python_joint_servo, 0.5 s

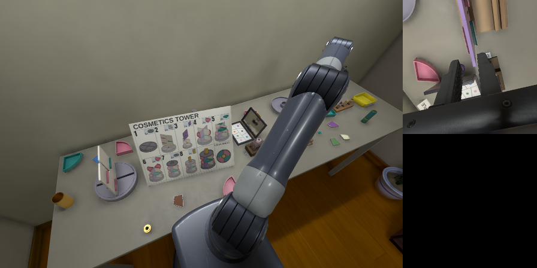R joints 60 58 33 0 89 31, 375 -544 255, 0 0 -100, -100 2 0, 22. Torso joints 521. Base. Camera 10 121 760, 57 -24 -78, -39 -92 0
arm.servo_j([1.047, 1.010, 0.576, 0.005, 1.555, 0.547])
arm.gripper.move(0.022)
torso.move(0.521)
base.move(0.000, 0.000, 0.000)

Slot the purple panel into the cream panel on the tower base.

arm.servo_j([1.066, 1.093, 0.534, 0.007, 1.508, 0.601])
